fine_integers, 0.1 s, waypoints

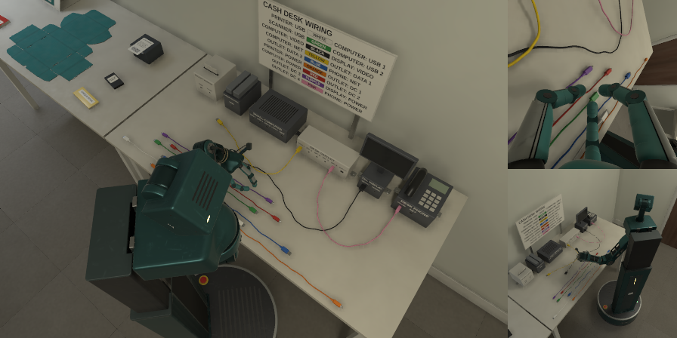R 198 364 83, 55 -50 -67, -33 -87 37, 24, tips 0 -21 152, 18 10 153, -18 10 152. Base. Camera 158 -327 1292, 4 53 -85, 99 -12 -3
19763,36350,8334,24871,-2678,8975,2438,0,-2066,15240,1763,1018,15264,-1772,1023,15216,0,0,0

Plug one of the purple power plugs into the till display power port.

25301,32900,4406,24976,-2668,9036,2413,0,-2020,15236,1778,1011,15261,-1786,1016,15212,1,0,-3
